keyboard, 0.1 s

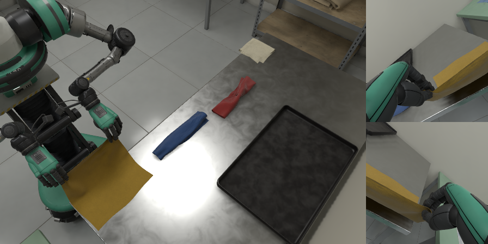R -417 906 398, 19 96 -18, 71 -27 -65, 0, tips 16 47 121, 21 57 126, 4 53 124, -12 50 121, -27 52 110. L -272 908 558, 18 96 -19, -71 26 65, 0, tips 13 -43 124, 22 -50 125, 5 -51 126, -13 -47 122, -28 -48 109. Base. Camera 1042, 0 82 57, 100 0 0

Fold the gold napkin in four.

-
